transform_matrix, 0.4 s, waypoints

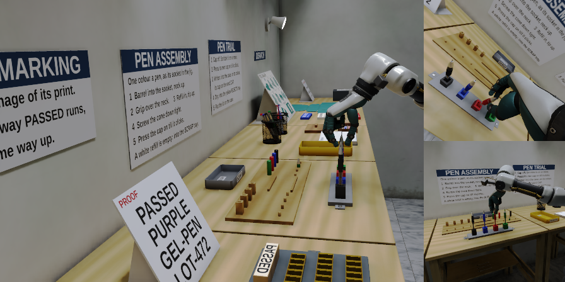R 441 -354 131, 0 0 -100, 65 -76 0, 16, tips 15 31 124, 24 62 126, 6 61 125, -10 41 59, -22 40 53. Base. Camera 1478 355 394, -62 -76 -20, -77 64 -5
matrix: 0.757 0.653 -0.004 0.441 0.653 -0.757 0.003 -0.354 -0.001 -0.005 -1.000 0.131; gripper: 0.016; thumb: 0.015 0.031 0.124; index: 0.024 0.062 0.126; middle: 0.006 0.061 0.125; ring: -0.010 0.041 0.059; little: -0.022 0.040 0.053
base: 0.000 0.000 0.000

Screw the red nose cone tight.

matrix: -0.013 1.000 -0.005 0.441 1.000 0.013 0.004 -0.354 0.004 -0.004 -1.000 0.132; thumb: 0.015 0.032 0.124; index: 0.024 0.062 0.125; middle: 0.006 0.063 0.125; ring: -0.010 0.040 0.064; little: -0.021 0.039 0.058
